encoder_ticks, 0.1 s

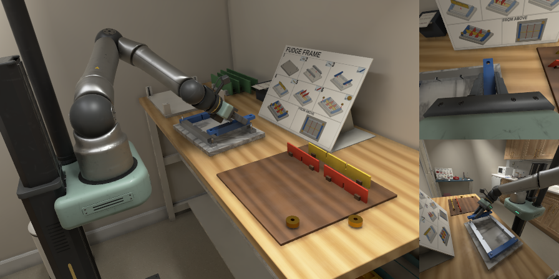R joints -76 68 -77 143 143 59 85, 510 80 82, 76 9 -64, 8 -100 -5, 24. Torso joints 542. Camera 32 -884 513, 31 85 -42, 91 -39 -12
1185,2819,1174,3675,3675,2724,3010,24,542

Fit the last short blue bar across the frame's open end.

1188,2827,1187,3675,3690,2729,3005,0,542
